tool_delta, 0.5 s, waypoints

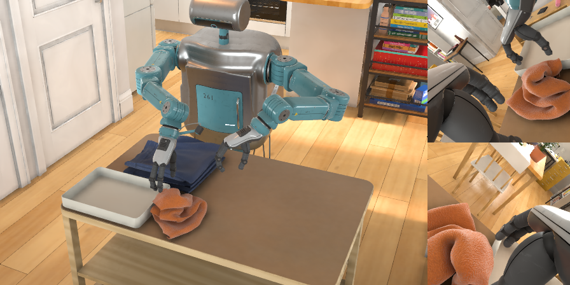R -152 919 1464, 1 100 0, -42 0 -91, 76, tips 15 2 124, 22 92 125, 4 93 125. L 52 845 1430, -16 98 -6, 93 17 34, 50, tips 15 -14 124, 21 -80 125, 4 -79 126. Base. Camera 1829, 0 47 88, 100 0 0

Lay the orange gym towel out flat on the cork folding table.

R506500503500499500499t500499501i500500500m500500500 L500500500500500500501t500500500i500501500m500500500
